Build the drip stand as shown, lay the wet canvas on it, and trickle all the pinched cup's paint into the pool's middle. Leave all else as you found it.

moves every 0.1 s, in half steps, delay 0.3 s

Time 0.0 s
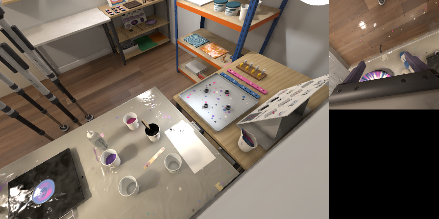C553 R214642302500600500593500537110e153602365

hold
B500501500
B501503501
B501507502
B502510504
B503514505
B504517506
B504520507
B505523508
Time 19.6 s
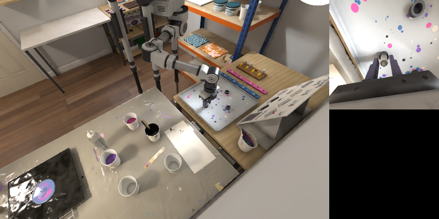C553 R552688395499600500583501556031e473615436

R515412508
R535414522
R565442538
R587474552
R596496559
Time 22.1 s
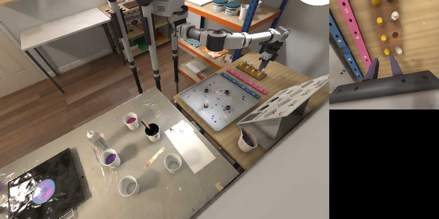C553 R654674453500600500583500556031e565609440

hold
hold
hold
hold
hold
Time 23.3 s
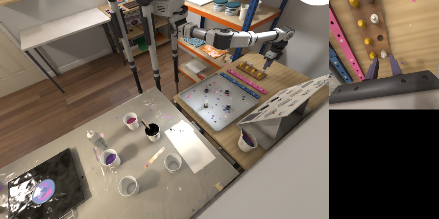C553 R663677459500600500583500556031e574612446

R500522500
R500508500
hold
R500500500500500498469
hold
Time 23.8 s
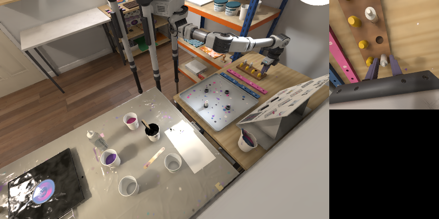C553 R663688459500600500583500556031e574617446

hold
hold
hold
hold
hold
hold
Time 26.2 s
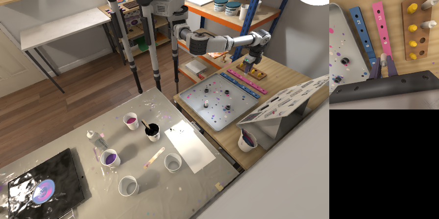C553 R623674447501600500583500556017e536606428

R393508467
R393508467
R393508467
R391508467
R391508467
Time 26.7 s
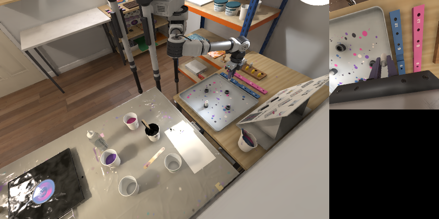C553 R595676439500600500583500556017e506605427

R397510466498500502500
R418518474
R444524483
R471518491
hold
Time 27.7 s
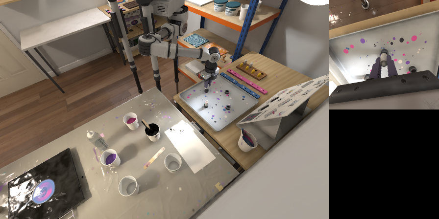C553 R558682428499600499583501556017e471606438

R502502500
R502506498
R502508498
R502510498
R502510500
R502512500
R500512500
R500510500
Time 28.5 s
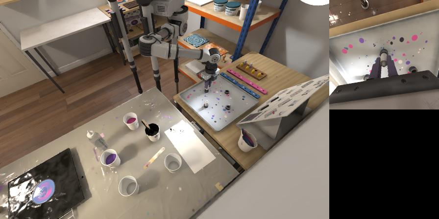C553 R559683428499600499583501556017e471607438

R500510500
R500512500
R500510500
R500510500
R500508500
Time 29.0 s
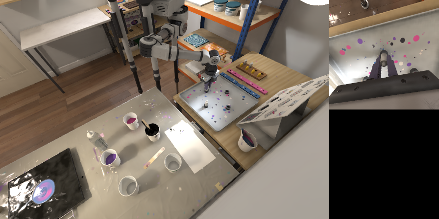C553 R559686428499600500583501556017e472608438

hold
hold
hold
R502500500500500500513
hold
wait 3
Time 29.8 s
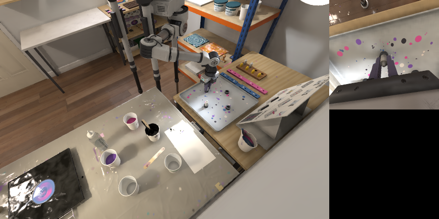C553 R559688428499600499583501556017e472609437

hold
R498484500
R498454500
R506426503
R517408510e506460503
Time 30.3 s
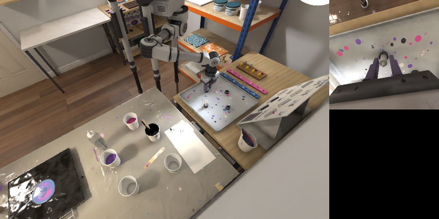C553 R559688428499600499583501556030e472609437

R541420525
R570450542
R589482554
R597500557502500500500
R598508559
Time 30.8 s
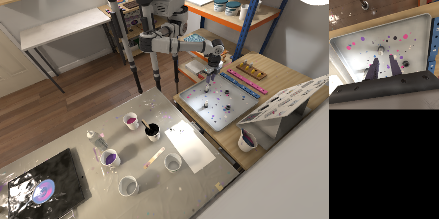C553 R563670430500600499583501556030e474601438

R598508559
R598510559
R598510559
R598508559
R598508559
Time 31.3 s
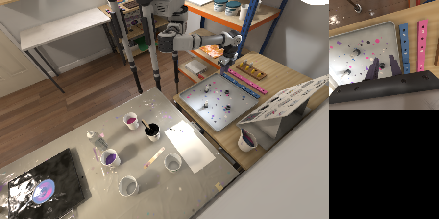C553 R588669445499600500583501556030e501599429

R598510559
R598510559
R597508557
R597508557502500498500
R596508557
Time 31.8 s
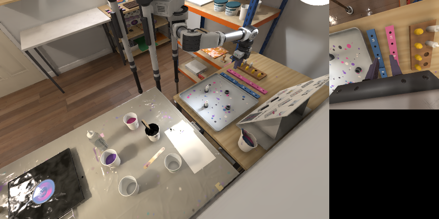C553 R615671460499600500583501556030e532601428

R591508555
R576508547
R556506533
R537502520
hold
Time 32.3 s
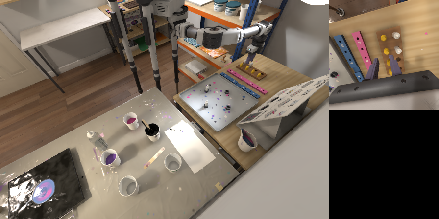C553 R638673473500600501583500556030e559604437

hold
hold
hold
hold
hold
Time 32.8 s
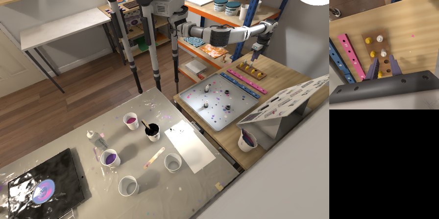C553 R649675480500600500583500556030e568606442

hold
R500518500
R500536502
R500546502
R500546502
R500542500
R500538500
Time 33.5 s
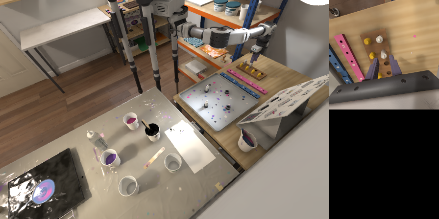C553 R649679480500600500583500556030e568607442

R500524500
hold
hold
R500500500500500500470
hold
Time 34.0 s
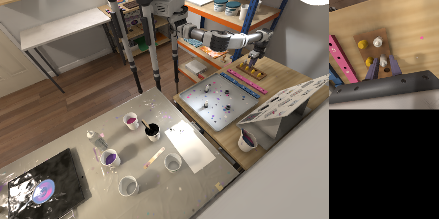C553 R649688480500600500583500556030e569612442

hold
hold
hold
hold
hold
hold
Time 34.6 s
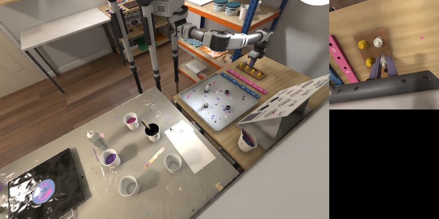C553 R649688480500600500583500556017e569612442

R500468500
R496438497
R483424474
R466434450
R451460425
R439486413
R436502405
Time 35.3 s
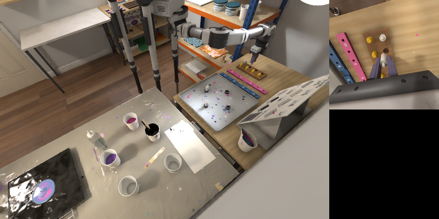C553 R647676476501600500583499556017e566607441

R436506405
R436508405498500500500
R436508405
R436508405
R436508407
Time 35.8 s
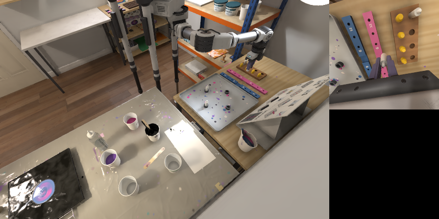C553 R630673453500600501583499556017e545604431

R436506407
R436506405
R436506405
R436508405
R436508407
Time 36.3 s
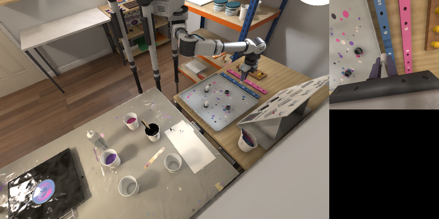C553 R613675428500600500583500556017e525605426

R436508407
R436508407
R439510409
R451516427
R466522450
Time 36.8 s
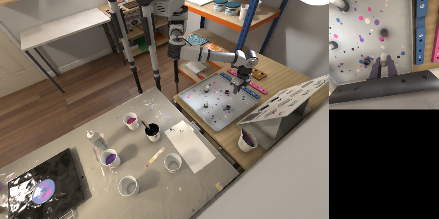C553 R595677404500600500583500556017e510607426

R483518474
hold
hold
hold
hold
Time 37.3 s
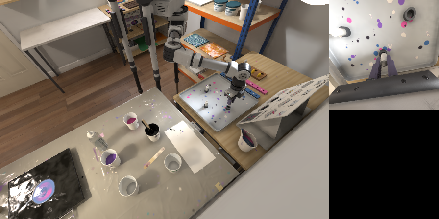C553 R585682390500600500583500556017e504611426

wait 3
R500502498
R500506496
R500510496
R500510496
R498510496
R498510498
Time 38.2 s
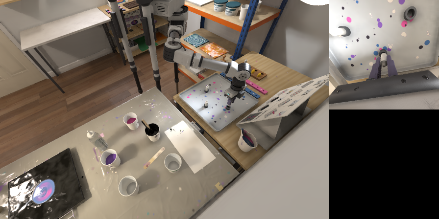C553 R585682389500600500583500556017e504611426

R500512500
R500512500
R500512500
R500514500
R502514500
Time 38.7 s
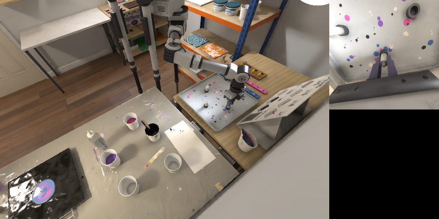C553 R585685389500600500583500556017e504612426

R502512500
R502508500
hold
hold
R502500500500500498513
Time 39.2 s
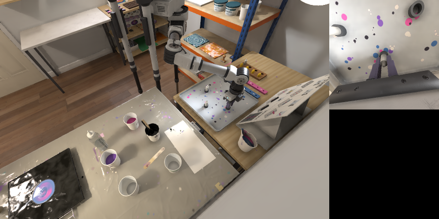C553 R585688389499600500583501556017e504614426

hold
hold
hold
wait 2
R498496500
R498470500
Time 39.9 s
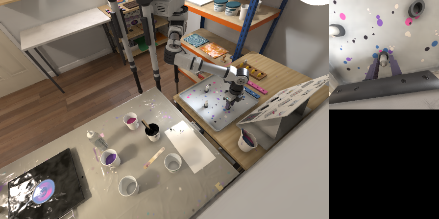C553 R585688389500600500583500556030e504614426

R500438502
R507414511
R516408528
R529432559
R545466585
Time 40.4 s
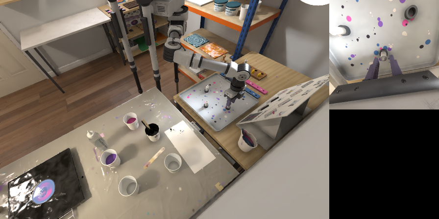C553 R585680389500600499583500556030e504611426

R554492598
R554504600
R552508600
R554508600
R554508600
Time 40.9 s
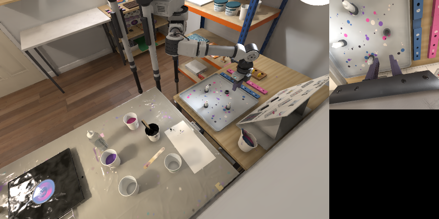C553 R596668408500600499583500556030e507602427

R554508600
R554508600
R554508600
R554508600
R554508600
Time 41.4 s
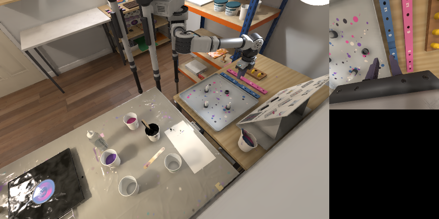C553 R611670434501600499583500556030e519601427

R555508602
R555508602
R554508600
R554508598
R552508594
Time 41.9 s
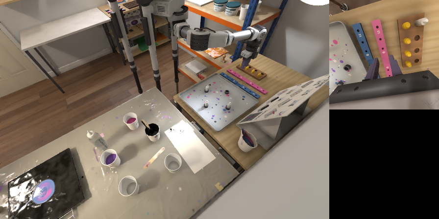C553 R626672461501600500583500556030e539601430

R547508587
R536506568
R526502547
R513500525
hold
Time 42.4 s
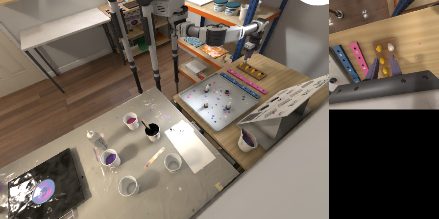C553 R640674485501600500583500556030e561602439

hold
hold
hold
hold
R500500500500500502500
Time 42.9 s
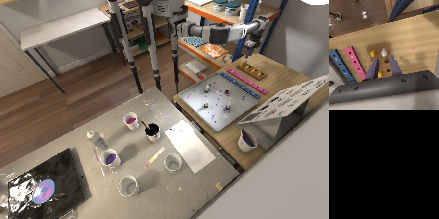C553 R642674490501600500583499556030e566603442

hold
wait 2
R500518502
R500536502
R500546502
R500544502
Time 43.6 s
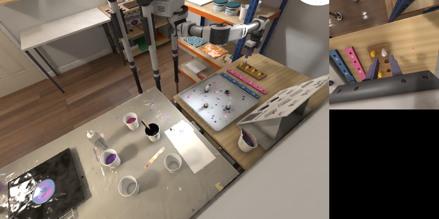C553 R642674490500600500583500556030e567603442

R500542500
R500538500
R500524500
hold
hold
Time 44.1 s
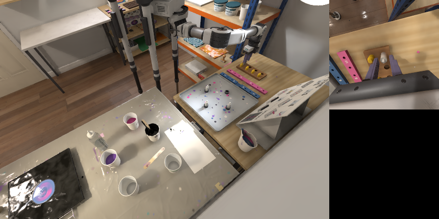C553 R642685490500600500583500556030e568608442

R500500500500498500470
hold
hold
hold
hold
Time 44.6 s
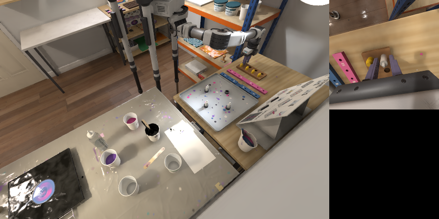C553 R642688490500600500582500557030e568610442

hold
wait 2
R500468500
R498438496
R483426476
R464436450
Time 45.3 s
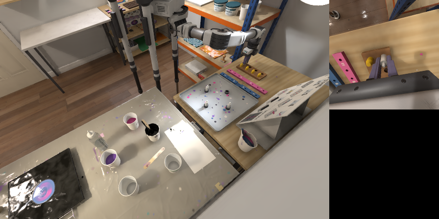C553 R642688490500600500582500557017e568610442

R449460426
R437488413
R435504409
R435510409500502500500
R434510407
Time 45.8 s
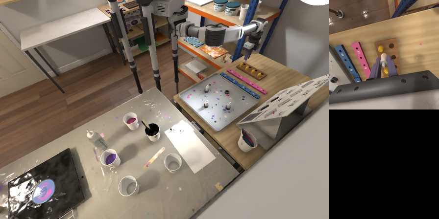C553 R635673481501600500582500557017e558602437

R434510407
R434510407
R434510407
R435508409
R435508409
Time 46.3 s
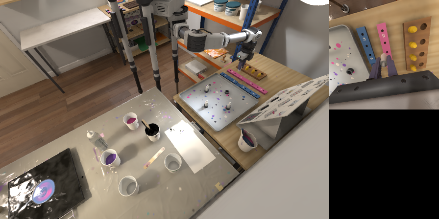C553 R617675457501600500583499556017e533602428

R435510409
R437512411
R449520430
R464524452
R483518474
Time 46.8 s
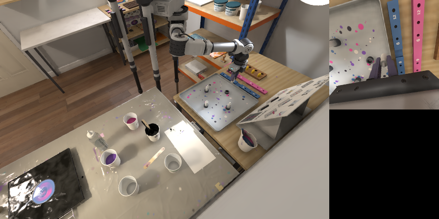C553 R601677435500600500583500556017e510604427

hold
hold
hold
hold
hold
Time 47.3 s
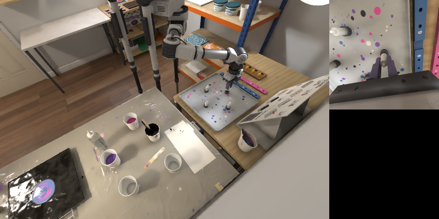C553 R591682422500600500583500556017e502606427

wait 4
R500502500
R500506500
R502510500
R502512500
R502512500
R500510500
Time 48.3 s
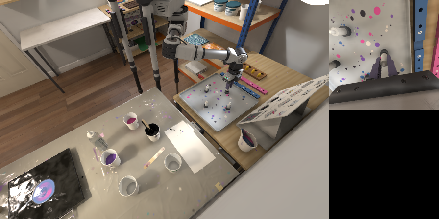C553 R591682422500600500583500556017e503606427

R500510500
R500512500
R500512500
R500510500
R500510500
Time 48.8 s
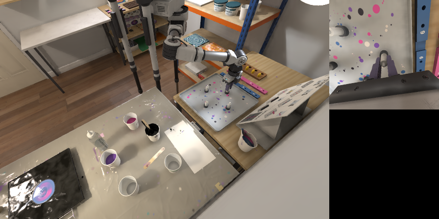C553 R591685422500600500583500556017e503608427

R500510500
R500508500
hold
hold
R500502500502502500513
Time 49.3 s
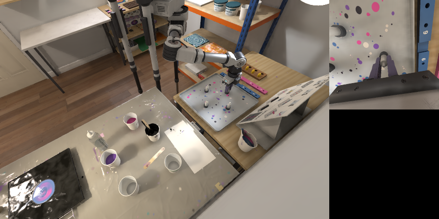C553 R591688422500600500583500556017e503609426

hold
R500502500500500500500
hold
R500494500
R500472500
R502448500500500500505
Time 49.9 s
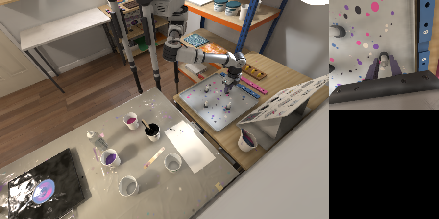C553 R591689422500600501583500556030e503610426

R517428506
R534428512
R561458521
R584496528
R592520531
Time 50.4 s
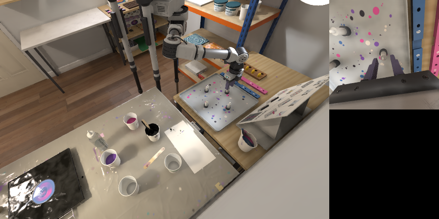C553 R593679422500600500583500556035e504605427

R588526530
R572524526
R553518520
R529510509
hold
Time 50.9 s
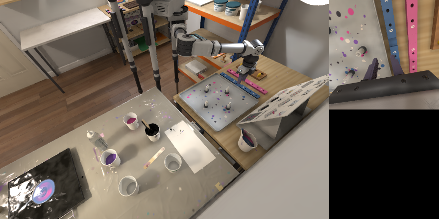C553 R613677428500600500583500556035e524605426

R500500500
hold
hold
hold
hold
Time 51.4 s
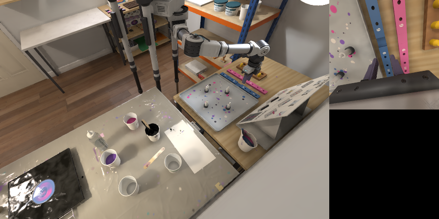C553 R620679431500600500583500556035e531607427

hold
R498520502
R498540504
R499552506
R498550504
R498544502
R500538500
